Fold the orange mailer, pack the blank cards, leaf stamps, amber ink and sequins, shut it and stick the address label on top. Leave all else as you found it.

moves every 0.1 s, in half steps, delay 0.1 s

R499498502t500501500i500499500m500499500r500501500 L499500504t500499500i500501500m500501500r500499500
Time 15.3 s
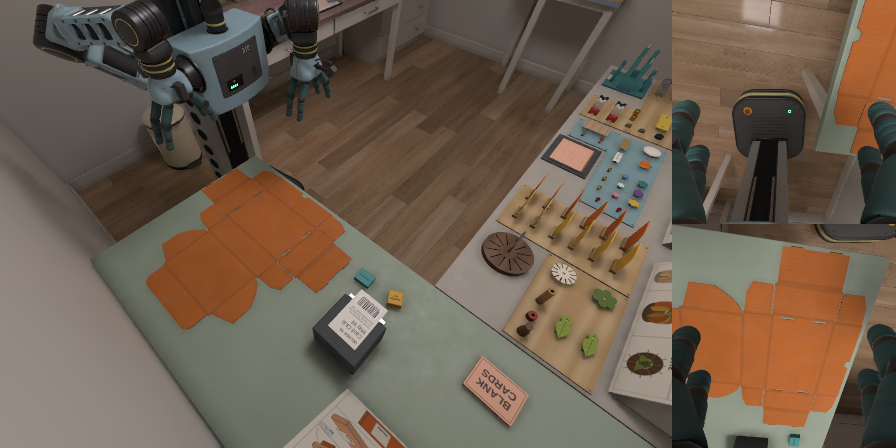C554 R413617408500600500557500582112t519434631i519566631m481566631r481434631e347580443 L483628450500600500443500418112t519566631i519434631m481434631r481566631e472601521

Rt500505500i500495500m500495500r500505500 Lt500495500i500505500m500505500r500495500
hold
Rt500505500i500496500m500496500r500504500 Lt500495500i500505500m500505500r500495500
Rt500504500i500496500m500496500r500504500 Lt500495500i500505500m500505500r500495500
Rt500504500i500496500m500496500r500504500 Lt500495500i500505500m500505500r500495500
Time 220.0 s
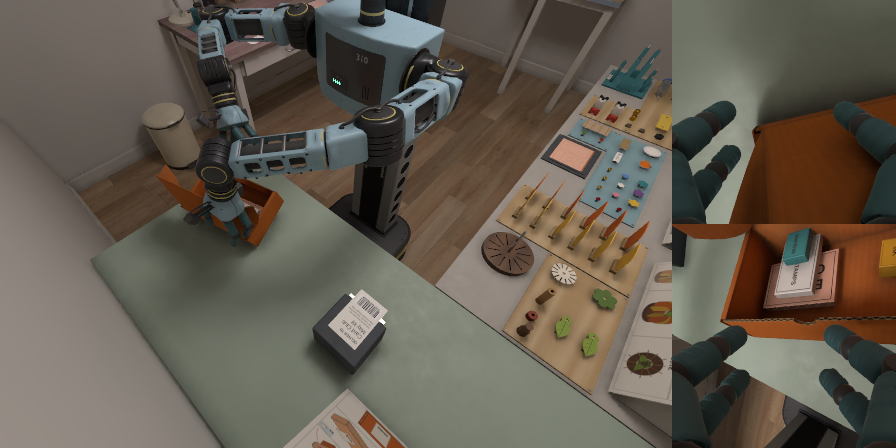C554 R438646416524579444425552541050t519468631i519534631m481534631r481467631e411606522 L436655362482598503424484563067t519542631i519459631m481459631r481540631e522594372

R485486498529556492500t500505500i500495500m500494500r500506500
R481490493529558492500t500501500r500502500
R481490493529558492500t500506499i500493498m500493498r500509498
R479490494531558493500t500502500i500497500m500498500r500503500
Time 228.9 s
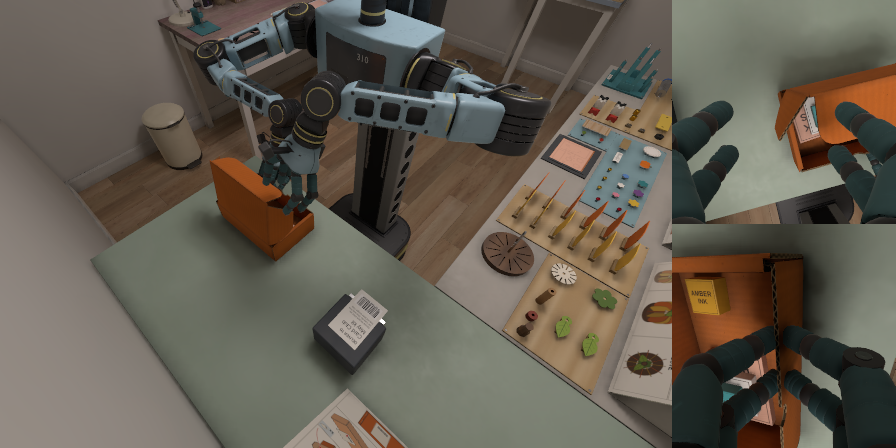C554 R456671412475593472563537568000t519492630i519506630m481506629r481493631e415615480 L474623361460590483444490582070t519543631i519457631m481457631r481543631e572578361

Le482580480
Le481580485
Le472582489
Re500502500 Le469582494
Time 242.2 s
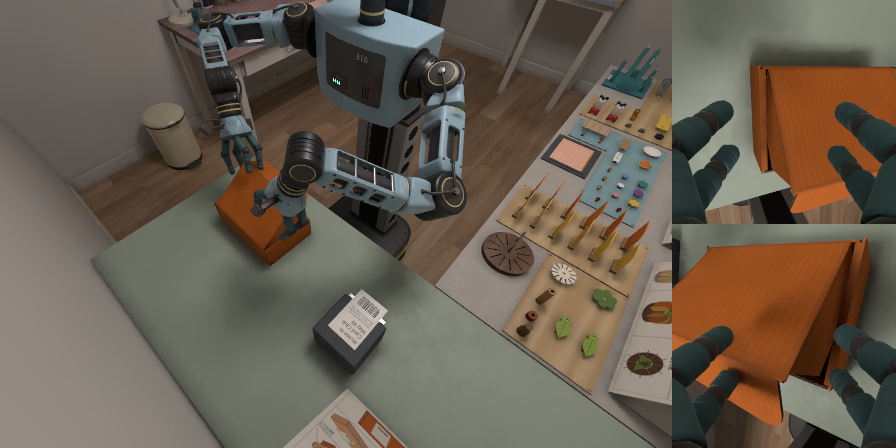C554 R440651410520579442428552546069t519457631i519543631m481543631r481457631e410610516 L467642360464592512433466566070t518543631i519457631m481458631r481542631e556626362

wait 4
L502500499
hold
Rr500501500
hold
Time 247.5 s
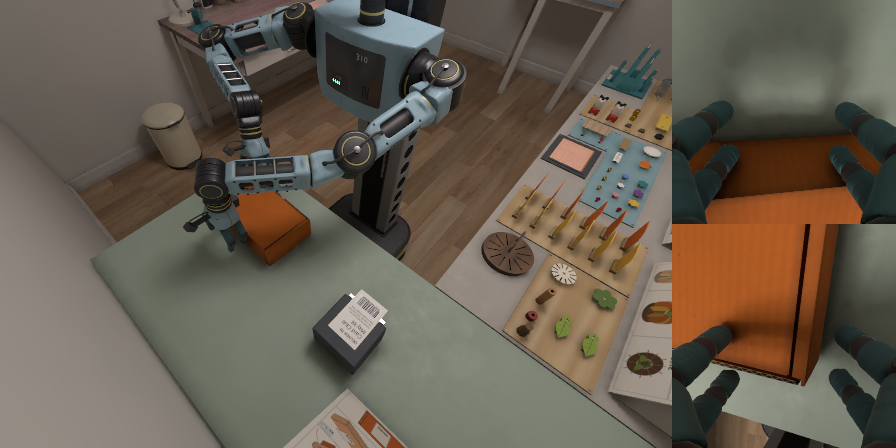C554 R445672416506590456426533558070t519457631i519543631m481543631r481457631e411617509 L429673371486599506430486569070t518543631i519457631m481457632r481544631e511618385

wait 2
R505472503507502502500 L504464491496500509500
R507444504515506502500 L503432480494500516500e530502466
R509422504521508502500 L507406475493498519500
R511422503521508502500t500499500 L512406478496498514500
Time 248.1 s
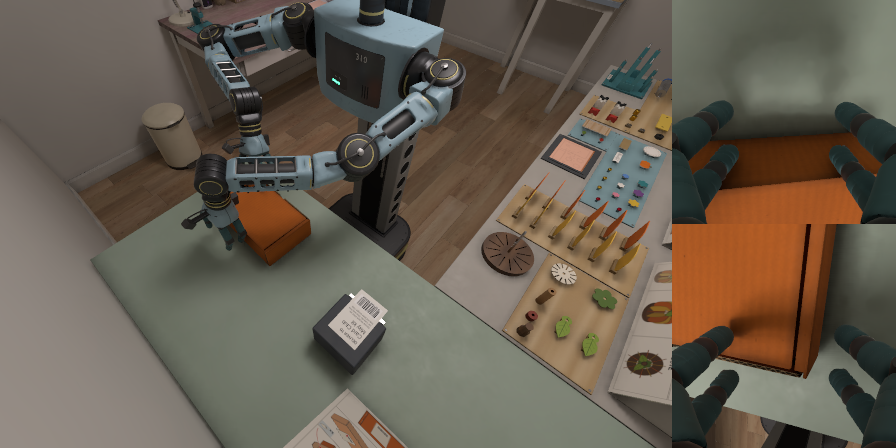C554 R445668416505591459426530560069t519458631i519543631m481543631r481457631e410615508 L428668369482598504430484570070t518543631i519457631m481457632r481544632e514619382

R507444504515504502500 L511432486
L507466496499500504500
hold
hold
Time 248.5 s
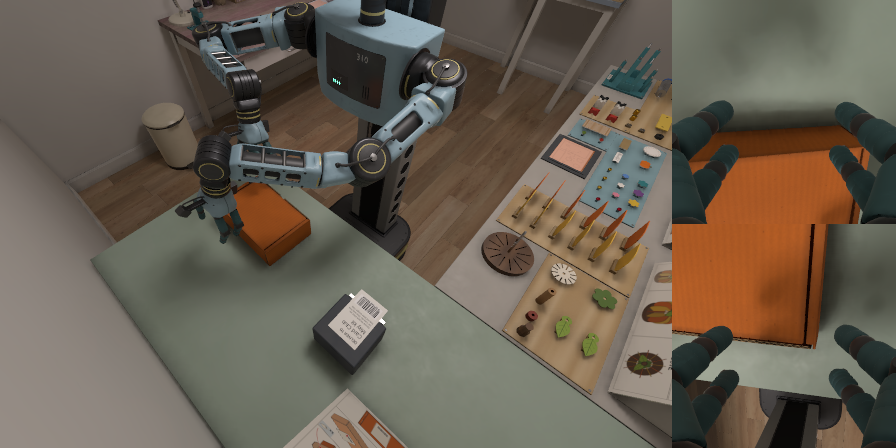C554 R446658417502595468428524565070t519457631i519543631m481543631r481457631e409611502 L429656366475597502431481570070t518543631i519457631m481457632r481544632e517617378

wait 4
L504498501
hold
hold
hold
B500500501
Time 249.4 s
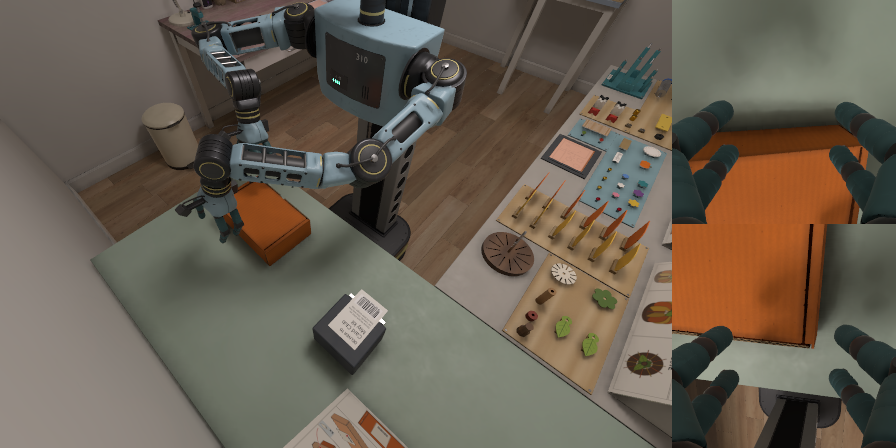C554 R446658417503595469428523565070t519457631i519543631m481543631r481457631e409611502 L429656366475597502431481570070t518543631i519457631m481457632r481544632e518617377

B496500511
B489500528
L506498500 B481501545
B476501557
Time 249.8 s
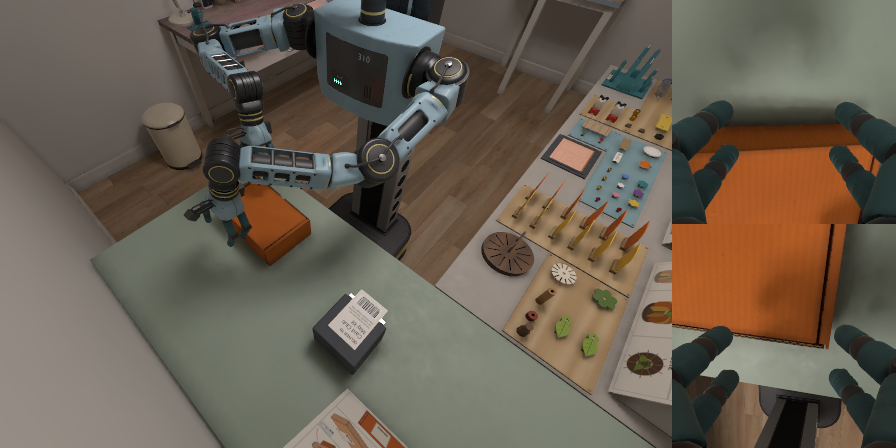C554 R450658414505595469425524561070t519457631i519543631m481543631r481457631e410611499 L437656363475597501427481566070t518543631i519457631m481457632r481544632e523617378

R509496502 B474501561
L505498503500500500500 B476500558
L499500502 B481500546
B488500529
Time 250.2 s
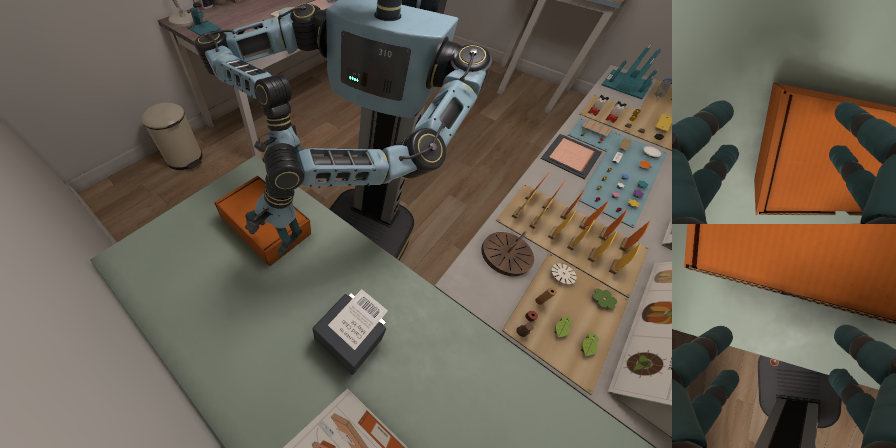C554 R471657410509595470415523548070t519457631i519543631m481543631r481457631e415611485 L466655356475597496417480553070t518543631i519457631m481457632r481544632e547617385

hold
hold
hold
hold
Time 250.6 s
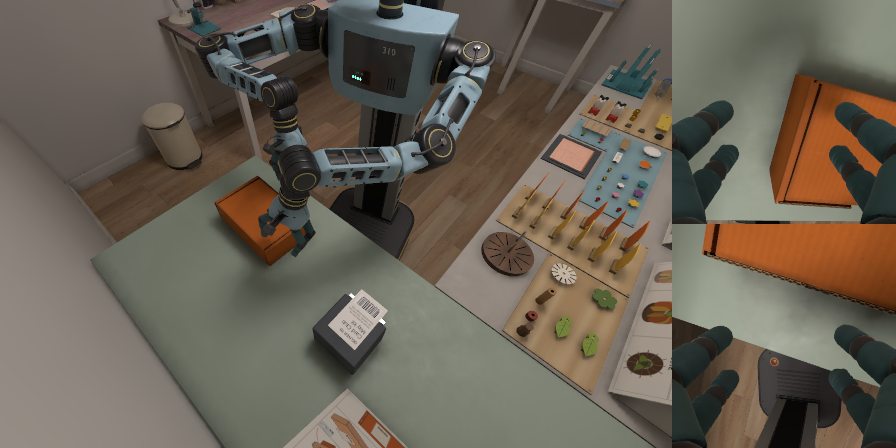C554 R473658409510595470414523545070t519457631i519543631m481543631r481457631e417611481 L470656355475597496415481550070t518543631i519457631m481457632r481544632e553617389

hold
hold
hold
hold
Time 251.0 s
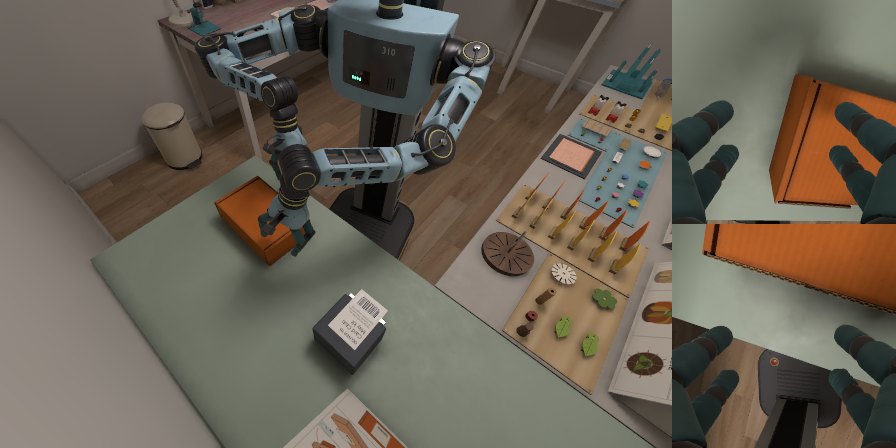C554 R474658409510595470414523545070t519457631i519543631m481543631r481457631e417611482 L471656356475597496415481550070t518543631i519457631m481457632r481544632e553617389

hold
hold
R461494501504506499500t500504500i500496500m500497500r500503500 L526502490486518496500t500497500i500503500m500502500r500498500
R416490499510512499500t500513500i500488500m500489500r500512500 L552506478471538492500t500488500i500512500m500511500r500489500
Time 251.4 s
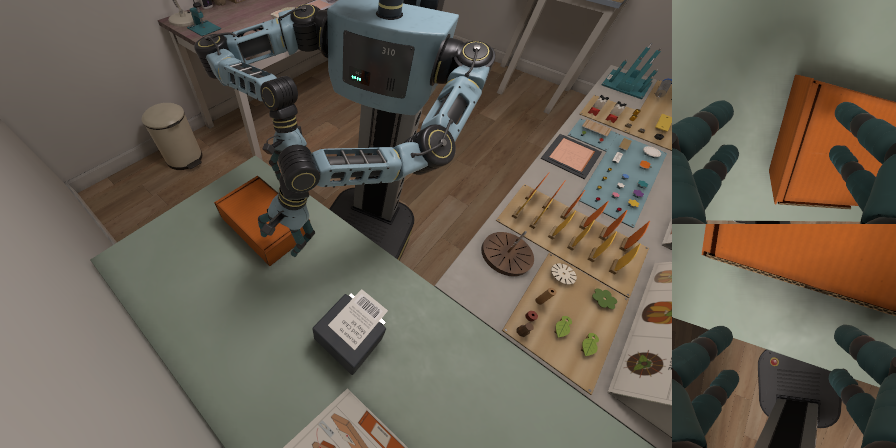C554 R473658409510595470414523545070t519457631i519543631m481543631r481457631e417611482 L471656355475597495416481550070t518543631i519457631m481457632r481544632e553617389

R385488498514516498500i500488500 L568510470461552488500
R379488498516518497500t500512500i500488500m500489500r500512500 L572512468459556487500t500488500i500511500m500511500r500489500
R379488498514518498500t500505500i500495500r500505500 L571512467459556487500t500488500i500512500m500512500r500488500
R376486497514518498500t500504500i500495500m500495499r500505500 L573512466459556487500t500490500i500511500m500512500r500488500
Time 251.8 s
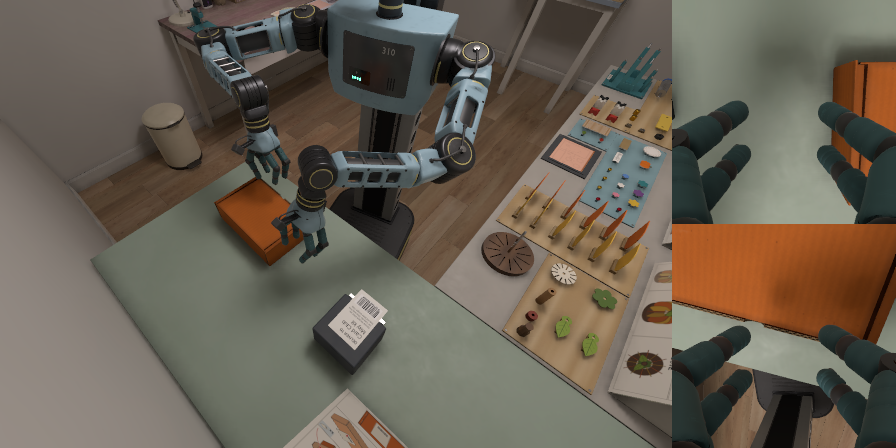C554 R454656409510597478419521555044t519471631i519530631m481532632r481469631e415609489 L482658350478595480434501576045t518530631i519469631m481468632r481533632e564620384

R378486496514518498500t500501500i500498499m500498499r500502499 L573512466461554487500t500495500i500506500m500506500r500494500
R379488498516518497500t500507499i500489498m500489498r500512498 L573512466461554487500t500497500i500505500m500506500r500494500
R379488498515518500500t500501500i500498500m500497500r500503500 L571510467459554487500t500495499i500508498m500508498r500492498
R385488498515516500500t500507499i500489498m500489498r500511498 L571512467458556485500t500499499i500502499m500502499r500498499
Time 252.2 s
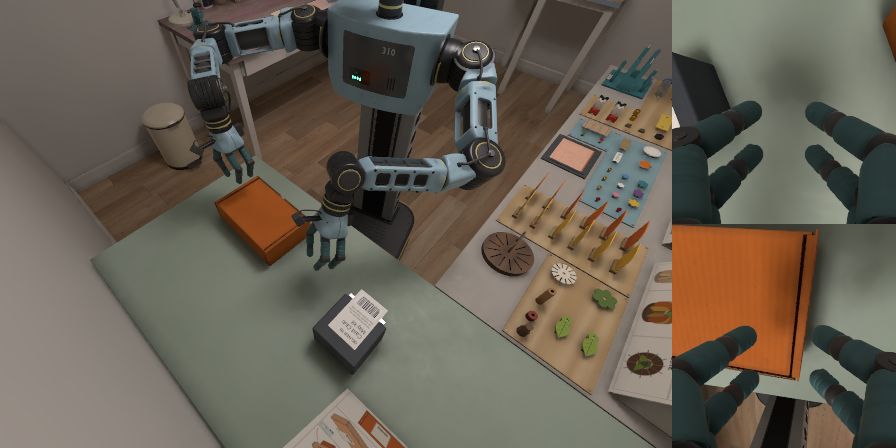C554 R431654408510598485426518565033t519475630i519524630m481525630r481475630e414607492 L494660343476590464464526590028t518522631i519478631m481477632r481524632e580621381

R421490500t500498501i500503501m500502501r500498501 L574512468458554485500t501500500m500501500r500499500
R463494501504506501500 L573512466461554487500t500502500
Rr500495501 L573512466461554487500
L573512466459556487500i500500501
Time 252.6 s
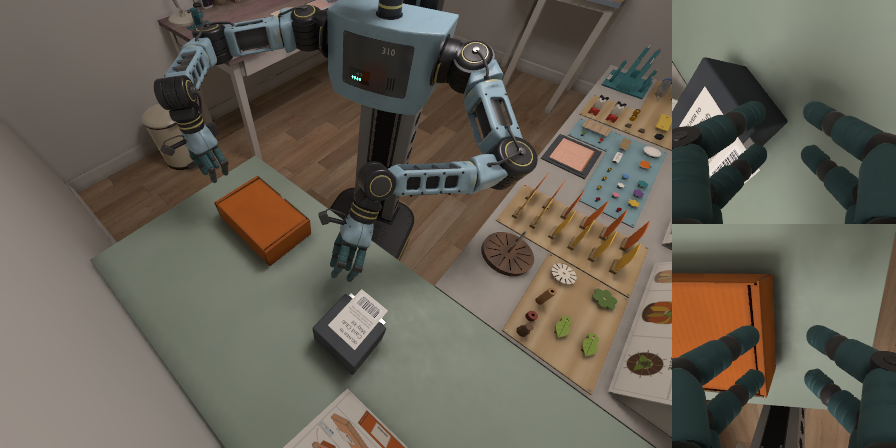C554 R418653408510599490430515570033t519475631i519524631m481524631r481476631e414606490 L507662336468581451498551586026t519521631i519479630m481479631r481521631e597620382

Ri500501500 L573512466459556487500
R502500501 L573512466459556487500
L573512466459554487500
L570512467461552488500
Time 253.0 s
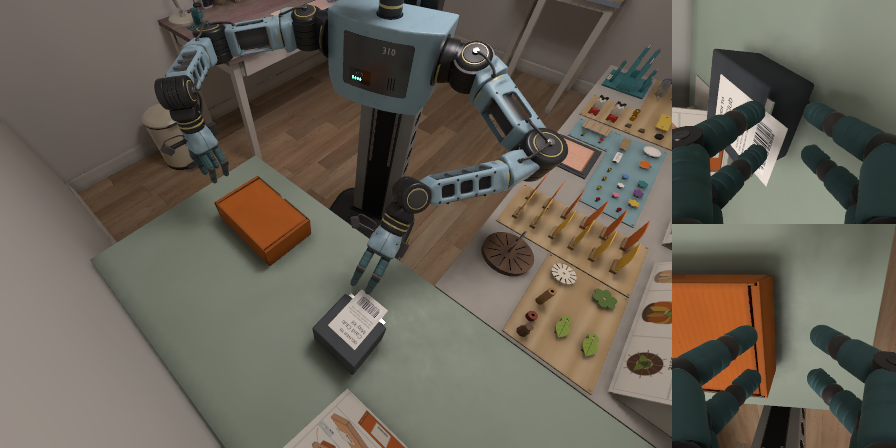C554 R418653408510599490430514570036t519474631i519526631m481526631r481474631e414606490 L519664330456571444529570566026t518521631i519479631m481479631r481521631e613618386

L550506477473536493500
hold
L508500498
hold
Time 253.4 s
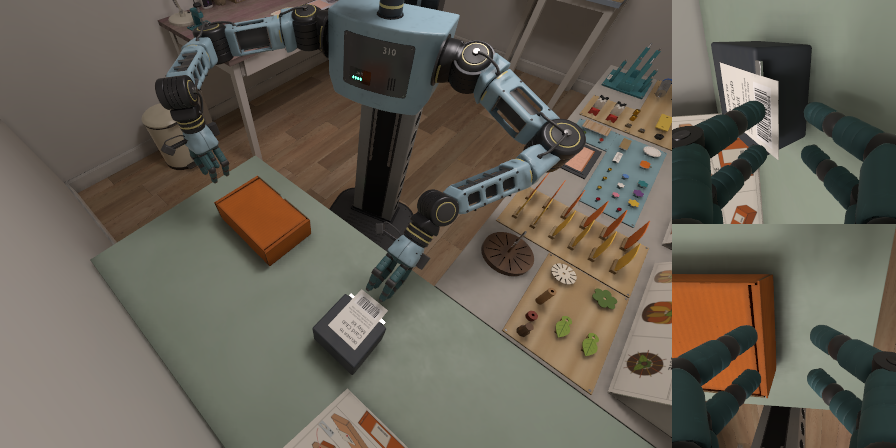C554 R419653408510599490430514570036t519474631i519526631m481526631r481474631e414606490 L527665326448564444543577547026t518521631i519479631m481479631r481521631e623616390

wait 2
L501498502
L499498502
L497498503
hold
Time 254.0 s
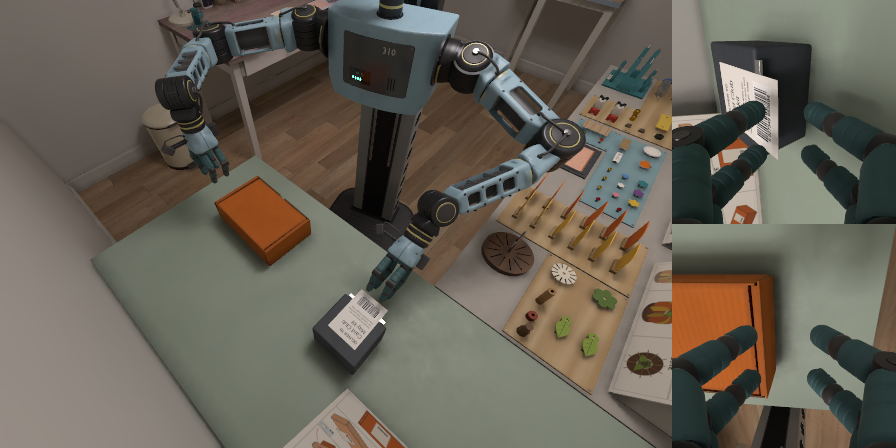C554 R419653408510599490430514570036t519474631i519526631m481526631r481474631e414606490 L527665326448564444543577547026t518521631i519479631m481479631r481521631e623616390

hold
hold
L490504488
L481510477500502500500
